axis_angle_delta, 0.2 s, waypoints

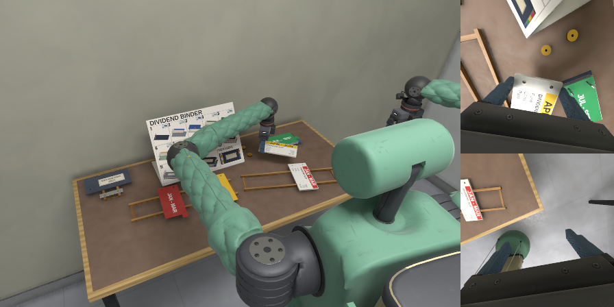R 550 -527 288, 0 0 -100, 0 -100 0, 110. L 869 -85 93, -1 1 -100, 86 -51 -1, 90. Base. Camera -267 434 996, 75 -23 -61, -28 -96 2

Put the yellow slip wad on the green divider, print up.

right position: 0.0 0.0 0.0
left position: 2.9 -2.9 -0.1; rotation: 0.00 -0.02 1.00 20.6; gripper: 8.4
base: 0.0 0.0 0.0
